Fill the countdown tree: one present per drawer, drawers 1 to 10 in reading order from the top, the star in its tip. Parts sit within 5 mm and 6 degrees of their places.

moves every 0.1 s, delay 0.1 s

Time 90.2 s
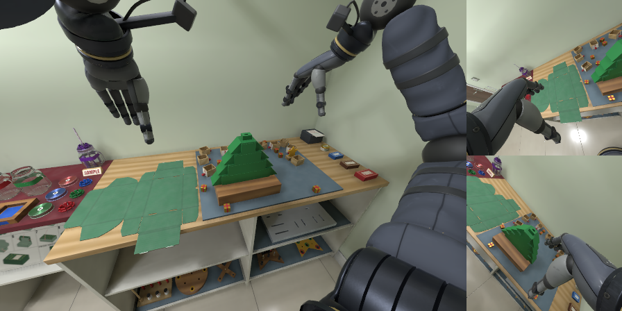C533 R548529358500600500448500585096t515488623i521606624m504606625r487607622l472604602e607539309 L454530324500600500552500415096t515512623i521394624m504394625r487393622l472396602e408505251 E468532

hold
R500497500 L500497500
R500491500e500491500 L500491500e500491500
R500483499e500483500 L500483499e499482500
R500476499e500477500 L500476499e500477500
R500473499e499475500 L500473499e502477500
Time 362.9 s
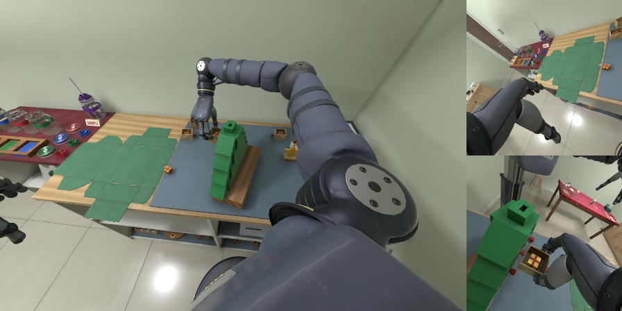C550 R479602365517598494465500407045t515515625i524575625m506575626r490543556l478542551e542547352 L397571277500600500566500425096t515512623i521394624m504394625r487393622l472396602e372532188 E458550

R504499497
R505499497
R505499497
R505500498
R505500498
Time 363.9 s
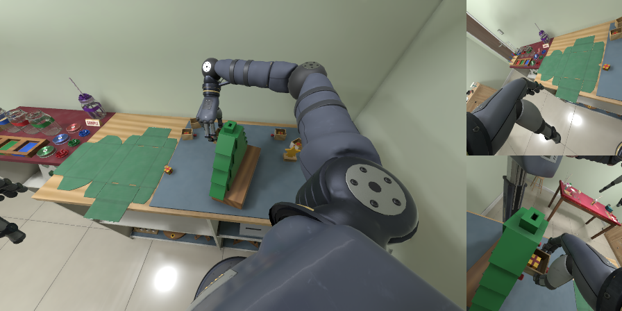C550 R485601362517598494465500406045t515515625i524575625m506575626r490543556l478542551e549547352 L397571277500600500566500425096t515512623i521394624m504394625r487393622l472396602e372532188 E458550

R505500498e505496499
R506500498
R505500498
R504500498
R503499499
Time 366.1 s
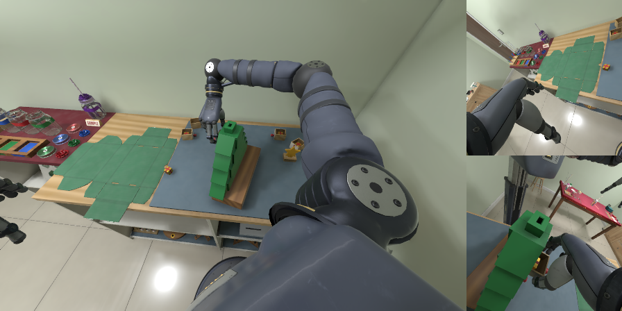C550 R485602362517598494465500407059t515510625i524583626m506584626r490541565l479539559e548546352 L397571277500600500566500425096t515512623i521394624m504394625r487393622l472396602e372532188 E458550

R476505516501500500500
R481509521
R492512522
R502513519
R508509513
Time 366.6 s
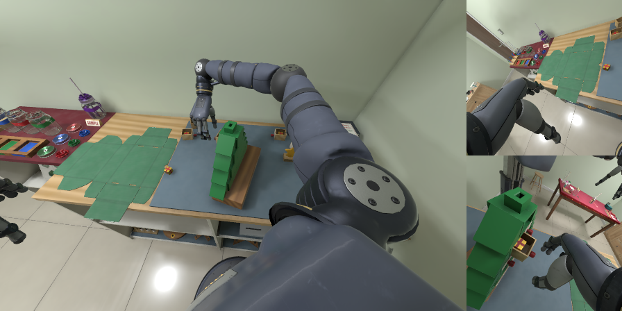C550 R477605371517598494464500407059t515510625i524583626m506584626r490540566l478539560e536549352 L397572277500600500566500425096t515512623i521394624m504394625r487393622l472396602e372532188 E458550

R509503505
R508498500e509495500 Le500500500
R508496497
R511496496500500501500
R514498495
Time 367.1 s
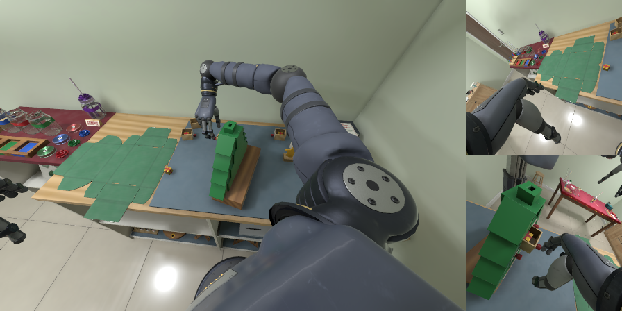C550 R482607373517598494465501406059t515510625i524583626m506584626r490540566l478539560e539549353 L397572277500600500566500425096t515512623i521394624m504394625r487393622l472396602e372532188 E458550

R514499496
R512499496
R508500497
R504500498
hold
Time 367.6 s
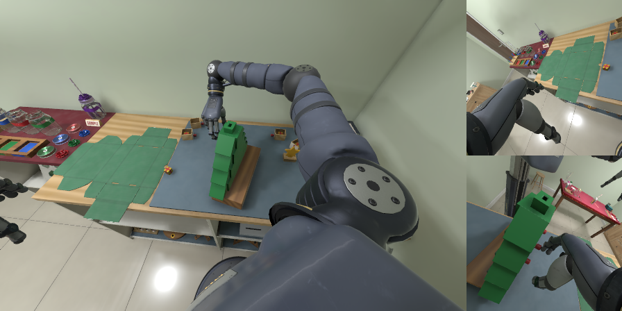C550 R487606371516599494465500407059t515510625i524583626m506584626r490540566l478539560e545549352 L397571277500600500566500425096t515512623i521394624m504394625r487393622l472396602e372532188 E458550

R501500499
R501500500
hold
hold
R496499501
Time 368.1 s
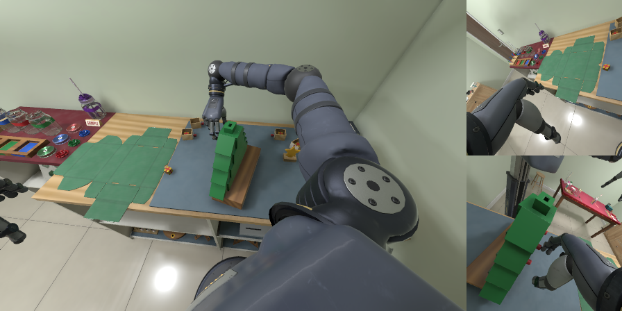C550 R488606371516599494465500406059t515510625i524583626m506584626r490540566l478539560e546549352 L397571277500600500566500425096t515512623i521394624m504394625r487393622l472396602e372532188 E458550

R490498503
R481498506
R475498509
R476499508
R481499506e474497499
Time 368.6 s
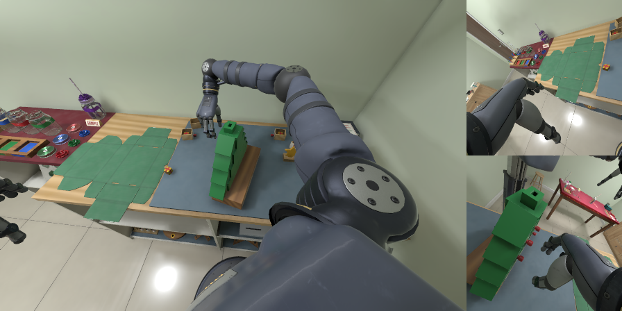C550 R479605374516599494465500407059t515510625i524583626m506584626r490540566l478539560e534550352 L397571277500600500566500425096t515512623i521394624m504394625r487393622l472396602e372532188 E458550

R490499503e486497499
hold
hold
hold
hold
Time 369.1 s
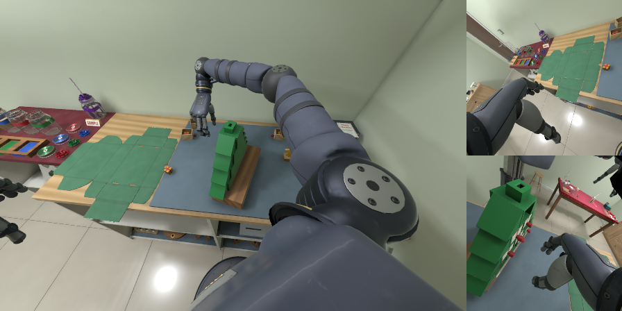C550 R475605376516599494465500406059t515510625i524583626m506584626r490540566l478539560e530549352 L397571277500600500566500425096t515512623i521394624m504394625r487393622l472396602e372532188 E458550

R500495500e499495500 L499495500e500494500
R500487500e499487500 L500487500e500486500
R500480500e499480500 L501479499e500480500
R501475499e500477500 L501475499e500477500
R501473499e500476500 L500474500e500476500
